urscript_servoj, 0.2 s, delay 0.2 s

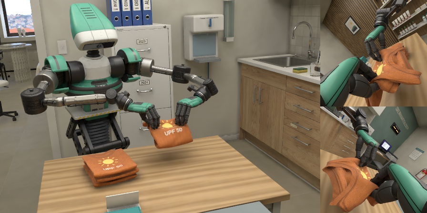R joints 85 36 -83 102 -136 34 -140, 577 62 165, 32 32 -89, 63 63 45, 2, tips 15 36 125, 23 54 127, 3 53 127, -13 49 122, -27 49 109. L joints 84 46 -74 63 140 -70 -78, 600 170 161, 4 -45 -89, -12 89 -45, 2, tips 16 -35 125, 22 -53 126, 3 -52 127, -13 -49 123, -27 -49 110. Torso joints 228. Base. Camera 1747 -590 641, -83 48 -28, 51 86 -4
servoj([1.4804, 0.6203, -1.4500, 1.7861, -2.3659, 0.5939, -2.4492]) # right
rq_move(249) # right
set_thumb([0.015, 0.036, 0.125]) # right
set_index([0.023, 0.054, 0.127]) # right
set_middle([0.003, 0.053, 0.127]) # right
set_ring([-0.013, 0.049, 0.122]) # right
set_little([-0.027, 0.049, 0.109]) # right
servoj([1.4603, 0.8018, -1.2997, 1.1024, 2.4503, -1.2132, -1.3699]) # left
rq_move(249) # left
set_thumb([0.016, -0.035, 0.125]) # left
set_index([0.022, -0.053, 0.126]) # left
set_middle([0.003, -0.052, 0.127]) # left
set_ring([-0.013, -0.049, 0.123]) # left
set_little([-0.027, -0.049, 0.110]) # left
set_torso([0.228])
set_base([0.000, 0.000, 0.0000])

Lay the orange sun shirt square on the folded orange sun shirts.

servoj([1.4804, 0.6230, -1.4493, 1.7895, -2.3665, 0.5953, -2.4484]) # right
rq_move(255) # right
set_thumb([0.019, 0.072, 0.107]) # right
set_index([0.019, 0.031, 0.116]) # right
set_middle([0.005, 0.040, 0.120]) # right
set_ring([-0.013, 0.047, 0.122]) # right
set_little([-0.028, 0.050, 0.109]) # right
servoj([1.4613, 0.8044, -1.3001, 1.1067, 2.4487, -1.2116, -1.3677]) # left
rq_move(255) # left
set_thumb([0.020, -0.071, 0.108]) # left
set_index([0.019, -0.030, 0.115]) # left
set_middle([0.005, -0.039, 0.120]) # left
set_ring([-0.013, -0.047, 0.122]) # left
set_little([-0.027, -0.050, 0.110]) # left
set_base([-0.016, -0.105, 0.0024])
